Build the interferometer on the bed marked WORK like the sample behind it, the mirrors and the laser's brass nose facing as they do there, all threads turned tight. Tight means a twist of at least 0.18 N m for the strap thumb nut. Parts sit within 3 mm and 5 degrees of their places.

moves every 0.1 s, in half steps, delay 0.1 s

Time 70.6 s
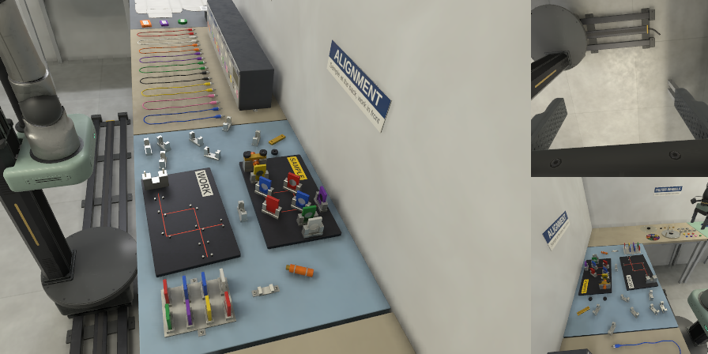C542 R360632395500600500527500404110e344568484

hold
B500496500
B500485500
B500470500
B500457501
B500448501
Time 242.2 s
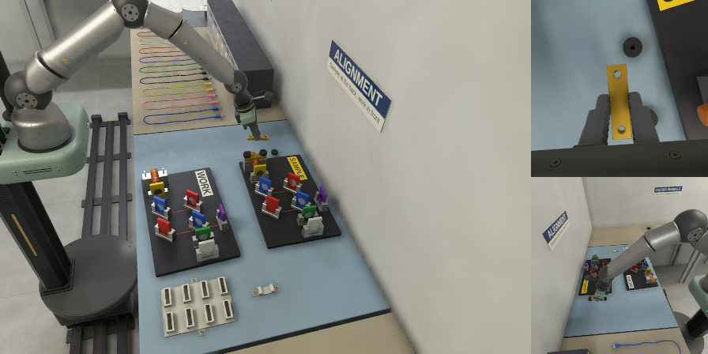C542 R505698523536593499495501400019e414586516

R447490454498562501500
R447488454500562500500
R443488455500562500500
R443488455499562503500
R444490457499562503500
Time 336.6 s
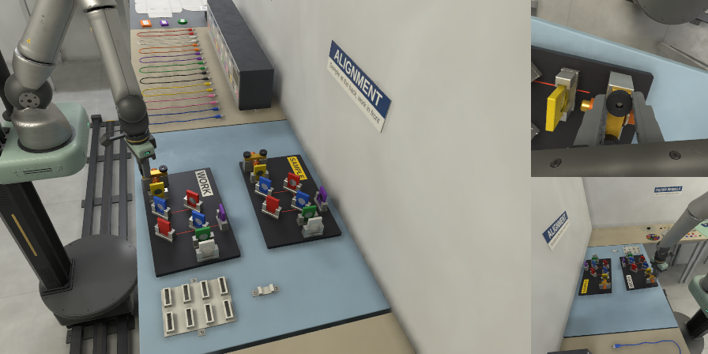C542 R421695465500600500442500582025e389561504

R502500499500550500500
R502500499500546500500
R500502500500534500500
R499502498500526500500
R500502500500522500500
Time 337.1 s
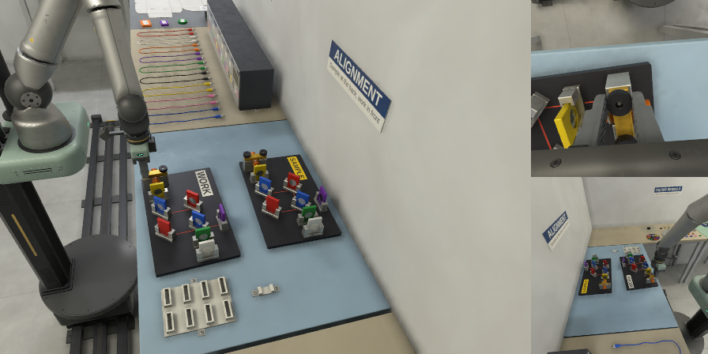C542 R421695465500600500476500597025e390563508

R500502500500516500500
R500500500500508500500
R500500500500504500500
hold
hold
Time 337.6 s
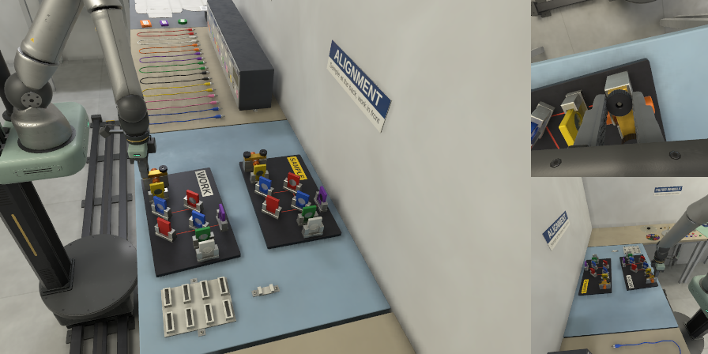C542 R421695465500600500485500599025e391563509

R500500500500502500513
hold
hold
hold
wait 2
R500480500
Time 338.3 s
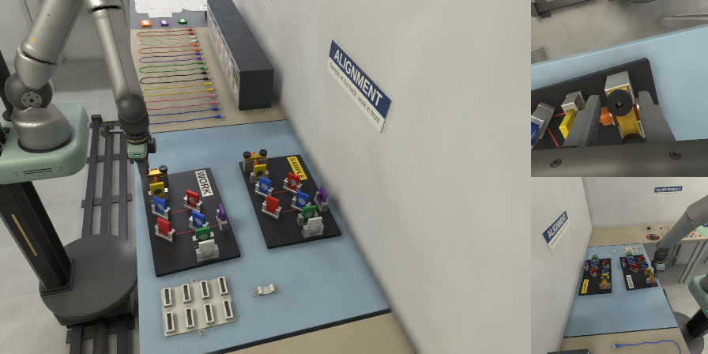C542 R421694465500600500486500599038e391563509

R500458500
R498440501
R500428500
R500422500
R500424500e434476505
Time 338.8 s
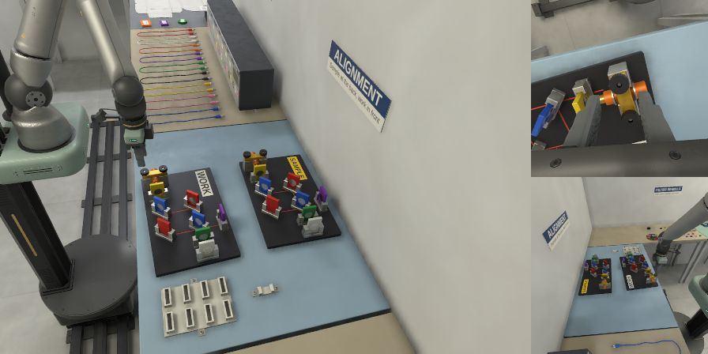C542 R421676465501600500486500599038e375555510

R500436500
R500452500
R499474498
hold
hold
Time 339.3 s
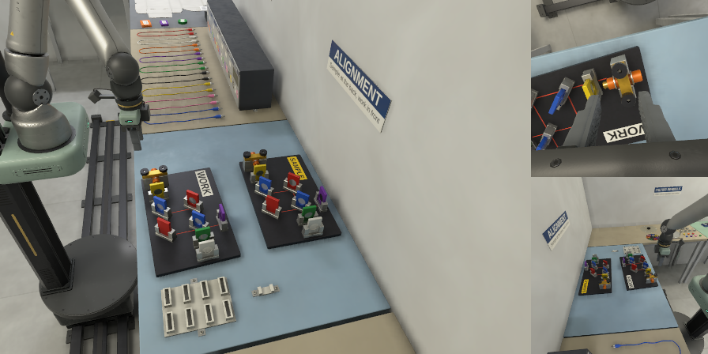C542 R421667465500600500486500599038e366552510

hold
hold
hold
hold
hold
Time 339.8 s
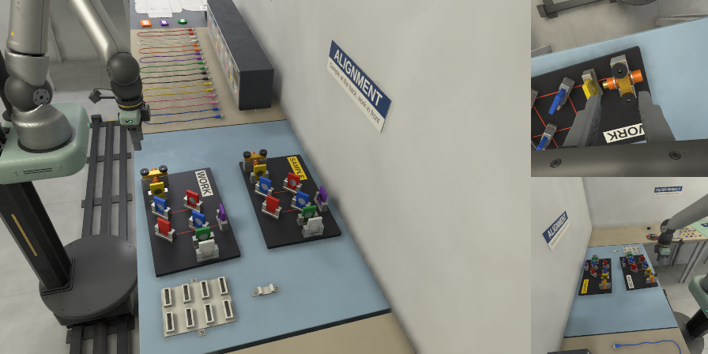C542 R421667465500600500486500599038e366552510

hold
hold
hold
hold
hold
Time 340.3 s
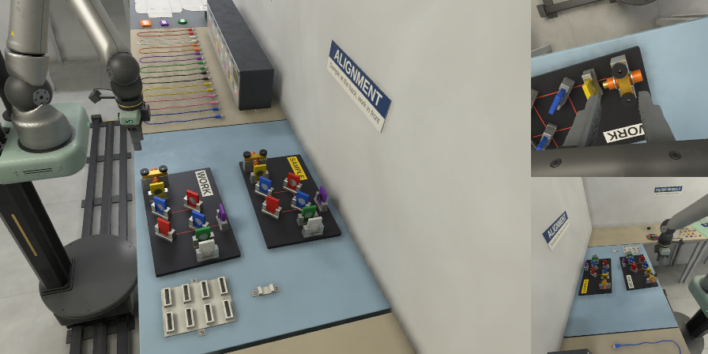C542 R421667465500600500486500599038e366552510

done
